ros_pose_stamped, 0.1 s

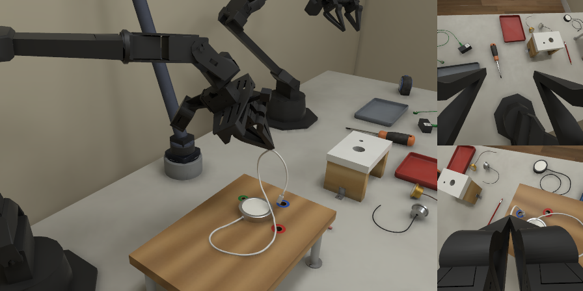R 316 -143 233, 43 38 -82, 41 -89 -20, 0. L 224 503 314, 55 -28 -79, -31 -94 11, 66. Camera 588 -669 540, -51 72 -47, 82 58 0
right_pose: {position: {x: 0.3156, y: -0.1433, z: 0.2327}, orientation: {x: -0.937, y: -0.173, z: -0.259, w: 0.155}}
right_gripper: {position: 0.0000}
left_pose: {position: {x: 0.2243, y: 0.5028, z: 0.3140}, orientation: {x: 0.936, y: -0.133, z: 0.308, w: 0.105}}
left_gripper: {position: 0.0660}

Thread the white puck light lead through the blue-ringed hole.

right_pose: {position: {x: 0.3157, y: -0.1431, z: 0.2330}, orientation: {x: -0.938, y: -0.173, z: -0.259, w: 0.154}}
right_gripper: {position: 0.0001}
left_pose: {position: {x: 0.2243, y: 0.5028, z: 0.3139}, orientation: {x: 0.936, y: -0.133, z: 0.308, w: 0.105}}
